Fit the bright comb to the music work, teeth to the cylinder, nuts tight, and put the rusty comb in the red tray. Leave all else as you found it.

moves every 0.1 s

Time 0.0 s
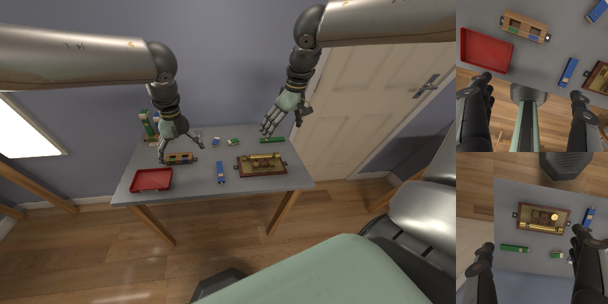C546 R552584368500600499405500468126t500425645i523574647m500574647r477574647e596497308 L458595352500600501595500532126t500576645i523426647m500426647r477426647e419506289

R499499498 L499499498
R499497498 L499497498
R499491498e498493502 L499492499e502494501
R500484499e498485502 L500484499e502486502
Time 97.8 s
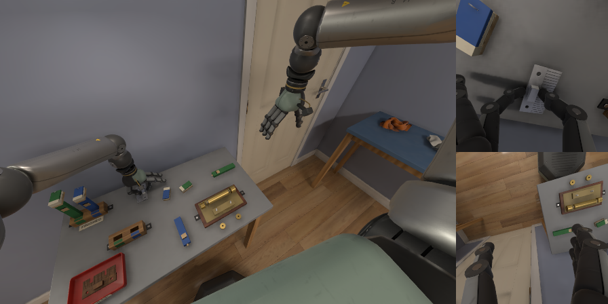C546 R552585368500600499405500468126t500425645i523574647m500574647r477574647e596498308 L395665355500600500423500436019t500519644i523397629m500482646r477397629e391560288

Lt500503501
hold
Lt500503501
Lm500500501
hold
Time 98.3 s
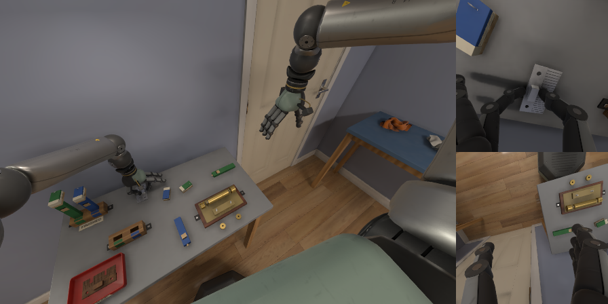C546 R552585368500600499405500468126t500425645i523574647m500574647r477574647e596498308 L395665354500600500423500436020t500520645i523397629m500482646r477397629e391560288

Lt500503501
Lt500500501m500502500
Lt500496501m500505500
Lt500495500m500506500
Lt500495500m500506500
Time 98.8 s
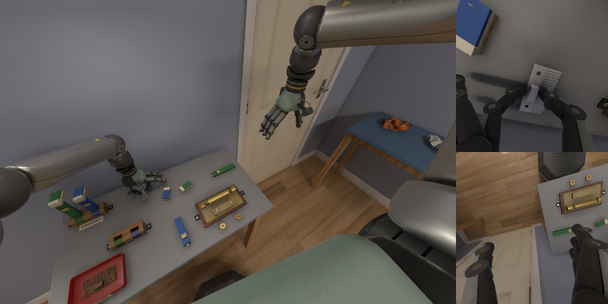C546 R552585368500600499405500468126t500425645i523574647m500574647r477574647e596498308 L395665354500600500423500436017t500519645i523397629m500484647r477397629e391560288

L500501499t500498499m500503499
Lt500494498i500503502m500510496r500502502
Lt500492497i500505504m500511495r500505504
Lt500492497i500505504m500512495r500506505
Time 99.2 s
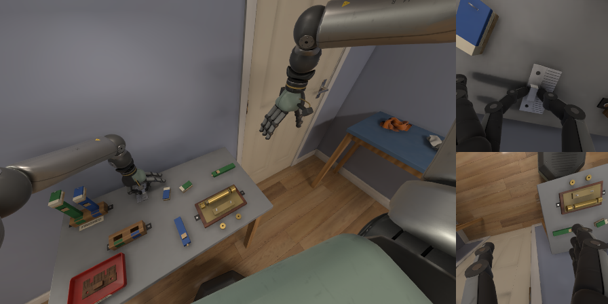C546 R552585368500600499405500468126t500425645i523574647m500574647r477574647e596498308 L395665355500600500423500436013t500517645i523399630m500486647r477398630e391560288

L500500498t500491497m500513495r500506505
L500495498t500491497i500504503m500514494r500506505
L500488498t500490497i500505504m500515494r500506504
L499479499t500490497m500515494r500504503
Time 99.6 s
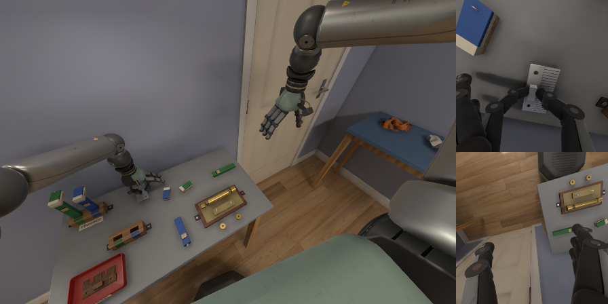C546 R552585368500600499405500468126t500425645i523574647m500574647r477574647e596498308 L395663354500600500423500436009t500515644i523404634m500488646r477406636e390558287

L500472499t500490496i500505504m500516493r500503502
L503462498500503500500t500489495i500506504m500517492r500504502
L507458497500507500500t500488495i500507504m500518492
L515465496500510500500t500487495i500506504m500520491r500504502
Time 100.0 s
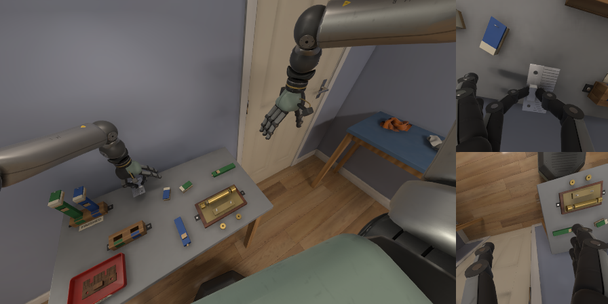C546 R552584368500600499405500468126t500425645i523574647m500574647r477574647e596498308 L397648354500600501420500440008t500515644i523411639m500488646r477411639e387549285

L521478494500512500500t500486494i500505503m500521490r500505503
L521488494500516500500i500504503m500522490r500505503
L518494495500520500500t500485493i500504502m500523488r500505503
L521498494499519500500t500484493i500504502m500524488r500504502e507493505
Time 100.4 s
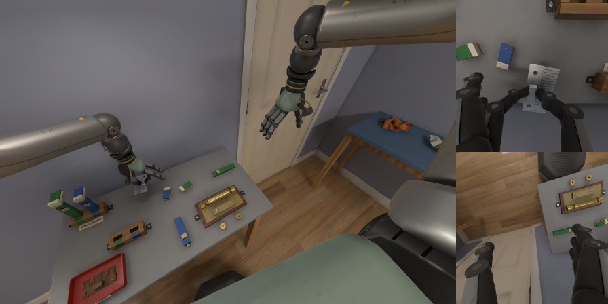C546 R552585368500600499405500468126t500425645i523574647m500574647r477574647e596498308 L404642352500600501410500457008t500514644i523415642m500488646r477416642e386545285

L528499492500516500500t500483492m500525487r500504502
L537499490500517500500i500504502r500504502
L545498489500520499500
L550498488500522499500
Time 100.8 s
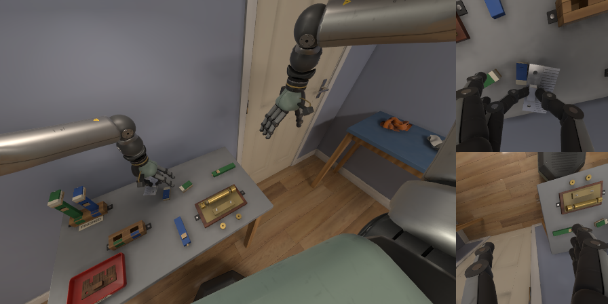C546 R552584368500600499405500468126t500425645i523574647m500574647r477574647e596497308 L418642348500600500401500483008t500514644i523419644m500488646r477420644e390542287

L551499487500523500500
L552499487500524500500e523496515
L552498487500524499500e525494515
L552498487500523499500
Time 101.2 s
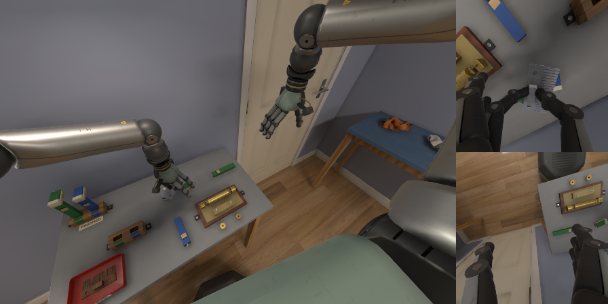C546 R552584368500600499405500468126t500425645i523574647m500574647r477574647e596497308 L443642342500600500403500524008t500514644i523421645m500488646r477421645e398540292

L552499486500523499500
L552499486500524500500
L552499487500524500500
L550498488500523499500
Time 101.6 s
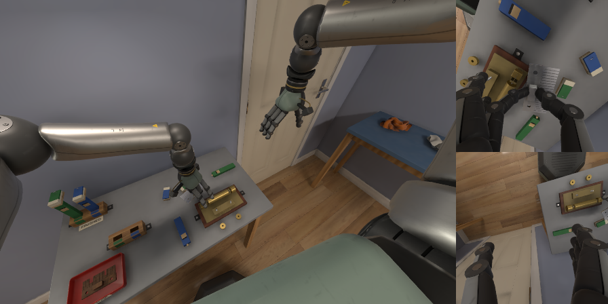C546 R552584368500600499405500468126t500425645i523574647m500574647r477574647e596497308 L466642336500600500417500556008t500514644i523421645m500488646r477421645e412539298

L549498487500522499500e536497511
L544498488500520500500e535496509
L535499490500517500500e531499507
L526499493500516499500e522498504
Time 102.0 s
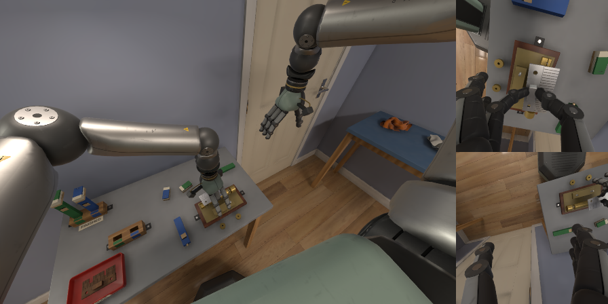C546 R552584368500600499405500468126t500425645i523574647m500574647r477574647e595497308 L485642331500600500438500579008t500514644i523421645m500488646r477421645e426538302

L518500495501515499500
L516505495501510499500
L516510494
L511514495500500500500
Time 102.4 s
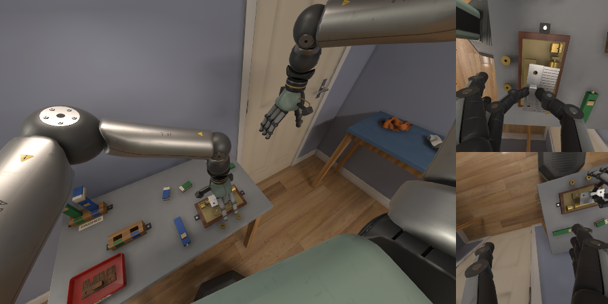C546 R552584368500600499405500468126t500425645i523574647m500574647r477574647e596497308 L493644330500600500451500587008t500514644i523421645m500488646r477421645e433539303

L504515498
L501510498
L499503499
hold
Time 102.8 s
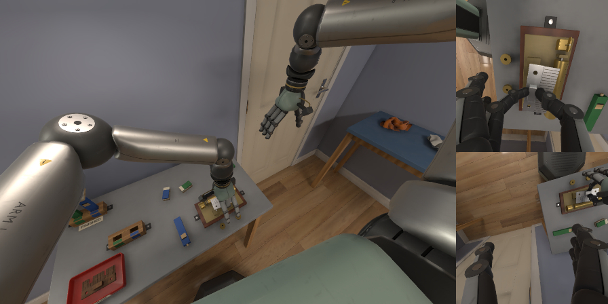C546 R552584368500600499405500468126t500425645i523574647m500574647r477574647e595497308 L495649329500600500451500587008t500514644i523421645m500488646r477421645e434543303

hold
hold
L499503498500495500500
L498506498500491500500
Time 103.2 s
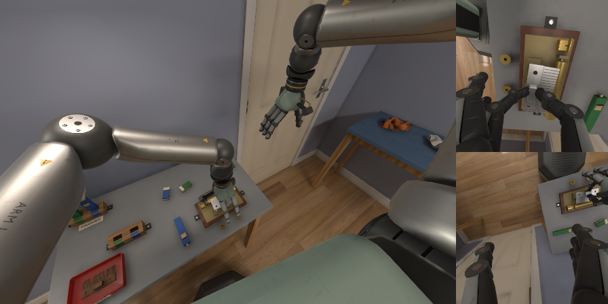C546 R552584368500600499405500468126t500425645i523574647m500574647r477574647e595497308 L495650329500600500448500585008t500514644i523421645m500488646r477421645e434543304

L498506498500493500500
L498504498
L499503498
L500503498
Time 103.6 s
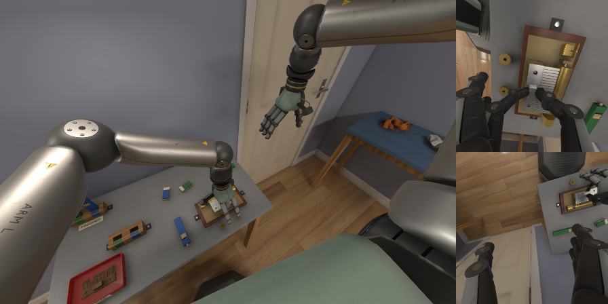C546 R552584368500600499405500468126t500425645i523574647m500574647r477574647e596497308 L494653329500600500443500582008t500514644i523421645m500488646r477421645e434546304

hold
L499500499
hold
hold
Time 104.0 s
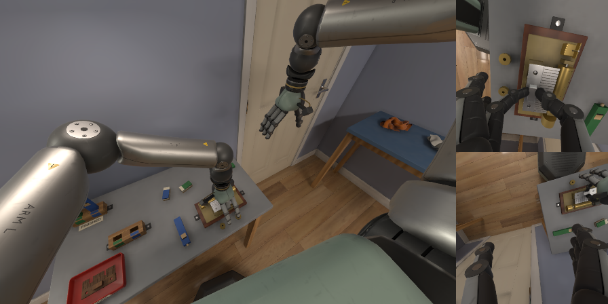C546 R552584368500600499405500468126t500425645i523574647m500574647r477574647e595497308 L494654329500600500443500582008t500514644i523421645m500488646r477421645e434546304

hold
L500501498
L500504498
L499505499
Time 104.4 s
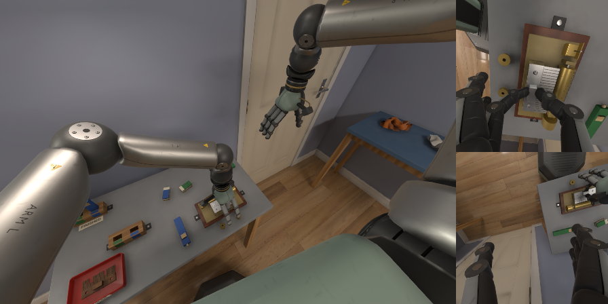C546 R552584368500600499405500468126t500425645i523574647m500574647r477574647e595497308 L494655329500600500443500582008t500514644i523421645m500488646r477421645e434547304

L499504499
L500503499
L500503498
hold
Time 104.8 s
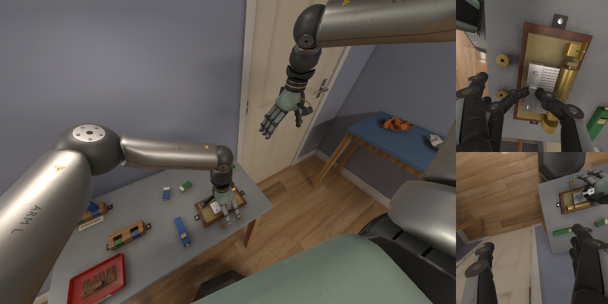C546 R552584368500600499405500468126t500425645i523574647m500574647r477574647e595497308 L494657329500600500443500582008t500514644i523421645m500488646r477421645e435548304

L499501498
L499501499
hold
hold
hold
L499499499
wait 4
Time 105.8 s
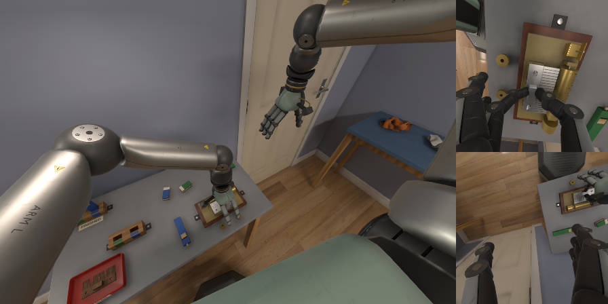C546 R552584368500600499405500468126t500425645i523574647m500574647r477574647e595497308 L494657329500600500443500582009t500514644i523422645m500488646r477422645e435548304

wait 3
Lt500488495i500501500m500518492r500501500
L500500498t500496499m500505498
L500501498t500501500i500499500m500499500r500499500
Li500499500r500499500
Lt500501500
Lt500501500m500499500
Lt500504500m500497500
Lt500507500i500491495m500493500r500491495
Lt500509501i500486492r500486492
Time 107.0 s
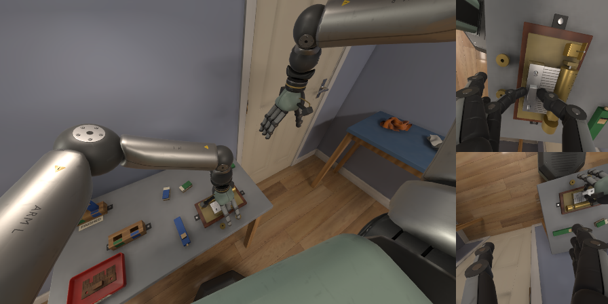C546 R552584368500600499405500468126t500425645i523574647m500574647r477574647e595497308 L494657329500600500443500582017t500518644i523417643m500482646r477417643e435548304

Lt500509501i500483489m500496500r500483489
Lt500509501i500487491r500487491
Lt500507501i500489492r500490492
L499499499t500505501r500493494
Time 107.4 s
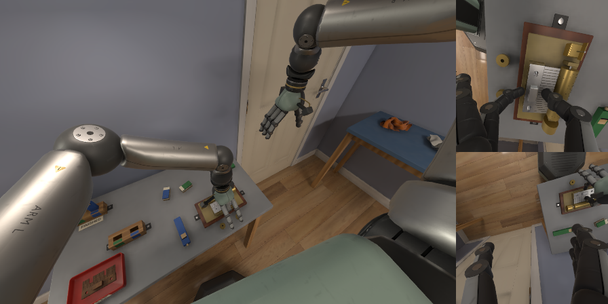C546 R552584368500600499405500468126t500425645i523574647m500574647r477574647e595497308 L494657329500600500443500582028t500525644i523401632m500480647r477401632e435549304

L499498499t500503501i500496496
L500494498i500498498r500497498
L504487496t500500501
L507482495500497500500t500497500
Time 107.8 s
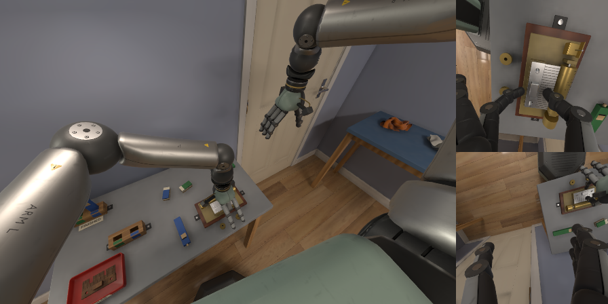C546 R552584368500600499405500468126t500425645i523574647m500574647r477574647e596497308 L495654328500600500443500582029t500527645i523398630m500480647r477397629e435547304

L510485494500487501500t500495500
L512492493500477500500
L516498490500470500500t500496500
L518499488500467500500
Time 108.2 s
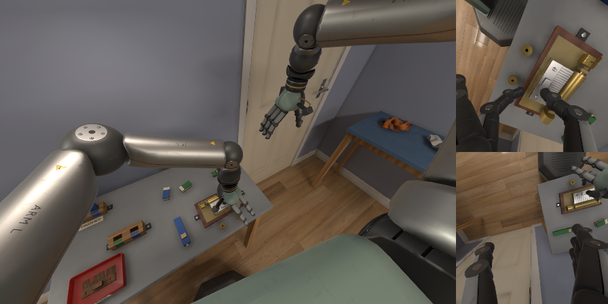C546 R552584368500600499405500468126t500425645i523574647m500574647r477574647e595497308 L500650326500600500421500561025t500523645i523398629m500480647r477397629e437548304

L520499488500465500500
L520501489500466500500e518505501
Re498499502 L517505489500474500500e519499500
L513510491501482500500e516505501
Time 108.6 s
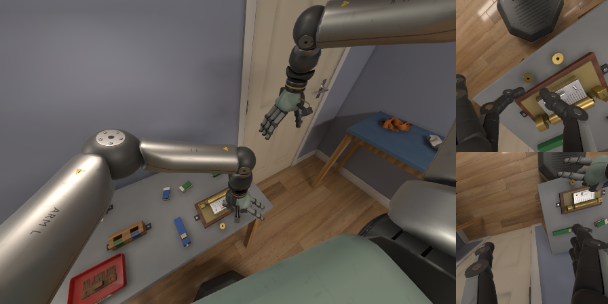C546 R552585368500600499405500468126t500425645i523574647m500574647r477574647e595497308 L509653321500600500401500515024t500522645i523398629m500480647r477397629e444552304

L507516495501491500500
L503518497500497500500
L500512498
L500504498
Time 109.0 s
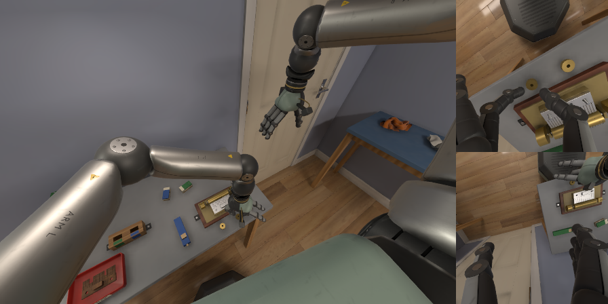C546 R552585368500600499405500468126t500425645i523574647m500574647r477574647e595497308 L511659320500600500400500509024t500522645i523398629m500480647r477397629e447556304

hold
hold
L499499499
hold
hold
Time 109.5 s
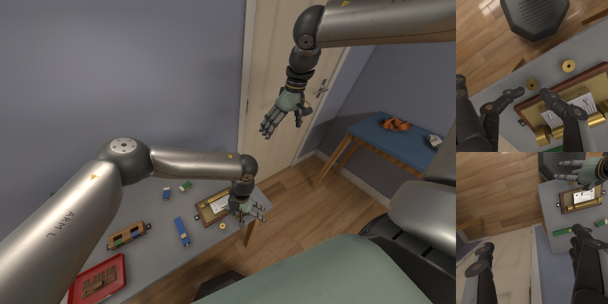C546 R552585368500600499405500468126t500425645i523574647m500574647r477574647e595497308 L511659320500600500400500509024t500522645i523398629m500480647r477397629e447556304

L499500499
L499505499t500503500m500497500
L499510498
L500512498
